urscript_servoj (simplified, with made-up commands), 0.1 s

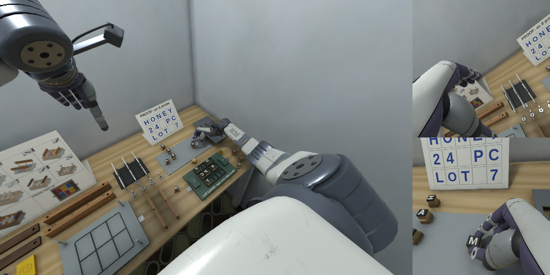R joints 28 34 -12 40 95 -50 -26, 618 -394 889, 8 68 -73, 99 -14 -3, 6, tips 16 31 124, 17 59 126, 7 45 63, -10 43 56, -22 42 51. L joints 103 12 -77 99 68 -101 82, 518 -47 1350, 0 0 -100, -100 0 0, 96, tips 15 12 123, 21 -106 124, 4 -106 125, -13 -107 122, -28 -104 102. Torso joints 884. Camera 110 -52 1595, 51 -44 -74, -65 -76 0
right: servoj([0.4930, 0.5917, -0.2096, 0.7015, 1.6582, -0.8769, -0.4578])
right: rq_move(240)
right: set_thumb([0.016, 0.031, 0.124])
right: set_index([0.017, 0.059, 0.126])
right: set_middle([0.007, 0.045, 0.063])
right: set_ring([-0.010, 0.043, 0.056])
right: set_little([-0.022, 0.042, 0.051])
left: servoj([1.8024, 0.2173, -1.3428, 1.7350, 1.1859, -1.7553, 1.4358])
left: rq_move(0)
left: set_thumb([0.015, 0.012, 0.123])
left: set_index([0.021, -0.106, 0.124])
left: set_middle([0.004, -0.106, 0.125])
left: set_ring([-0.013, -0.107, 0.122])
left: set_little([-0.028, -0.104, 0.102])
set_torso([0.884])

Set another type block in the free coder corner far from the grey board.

right: servoj([0.5075, 0.5768, -0.2036, 0.6610, 1.6621, -0.8735, -0.4848])
right: rq_move(255)
right: set_thumb([0.018, 0.046, 0.120])
right: set_index([0.018, 0.044, 0.120])
right: set_ring([-0.010, 0.042, 0.056])
right: set_little([-0.021, 0.041, 0.051])
left: servoj([1.8018, 0.2176, -1.3433, 1.7338, 1.1853, -1.7543, 1.4345])
